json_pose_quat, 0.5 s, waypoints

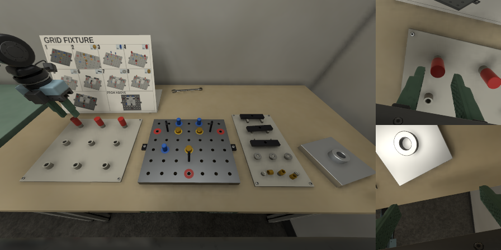R 321 -522 136, -1 1 -100, 0 -100 -1, 110. L 553 434 72, 0 -1 -100, -1 -100 1, 38. Base. Head 0 48. Camera 214 0 384, 67 0 -74, 0 -100 0
{"right": {"position": [0.321, -0.522, 0.136], "rotation": [0.003, -1.000, -0.001, 0.003], "gripper": 0.110}, "left": {"position": [0.553, 0.434, 0.072], "rotation": [0.005, 1.000, -0.004, -0.001], "gripper": 0.038}, "base": [0.000, 0.000, 0.000], "head": [-0.002, 0.838]}

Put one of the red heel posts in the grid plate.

{"right": {"position": [0.321, -0.522, 0.135]}, "left": {"position": [0.553, 0.435, 0.039]}, "head": [-0.005, 0.837]}
